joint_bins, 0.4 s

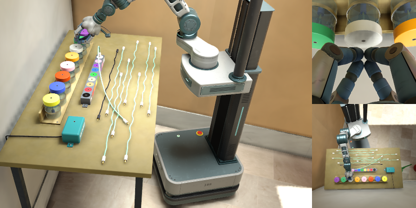R joints 71 -62 31 97 7 12 -38, 682 -282 153, 61 -21 -76, 74 49 46, 9, tips 0 -14 158, 14 0 157, 0 14 157, -14 0 157. Torso joints 582. Base. Camera 729 1456 1049, -22 -76 -61, -97 23 6

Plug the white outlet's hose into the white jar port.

146 101 88 181 115 126 159 49 128 119 128 137 128 128 128 137 128 119 128 128 128 128 128 128
